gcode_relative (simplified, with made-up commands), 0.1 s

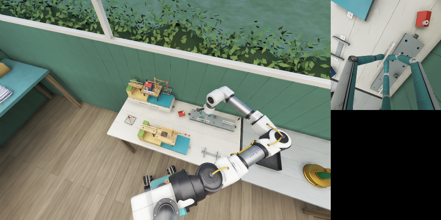R 404 -459 168, 0 0 -100, 80 -60 0, 2, tips 0 -10 199, 5 4 199, -4 4 199. Base. Camera 54 -33 1101, 48 -15 -86, -31 -95 -1

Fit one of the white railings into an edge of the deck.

G91 G1 X7.6 Y22.7 Z3.9 A0.0 B0.0 C0.0 S0.0
